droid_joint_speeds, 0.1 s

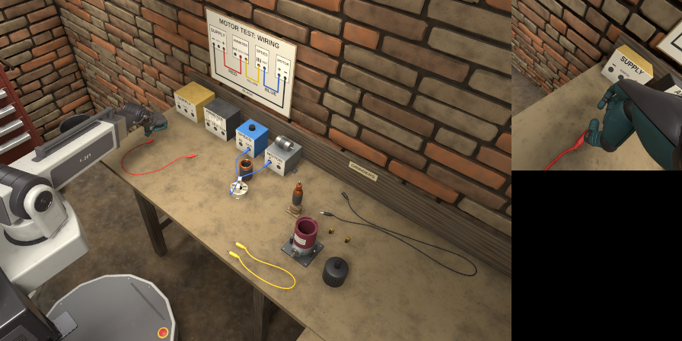R joints -23 76 37 4 -38 10, 610 268 886, -4 17 -99, 97 24 0, 7, tips 18 29 104, 18 66 105, 6 36 87, -8 32 78, -18 32 71. Torso joints 704. Base. Camera 11 -858 1957, 50 46 -74, 68 -73 1

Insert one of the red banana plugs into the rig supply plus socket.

[-0.19, -0.01, -0.034, -0.89, -0.03, 1.37, 0.92, 0.000, 0.000, 0.000, 0.000, 0.000, 0.000, 0.000, 0.000, 0.000, 0.000, 0.000, 0.000, 0.000, 0.000, 0.000, 0.000, 0.000, 0.000, 0.00]
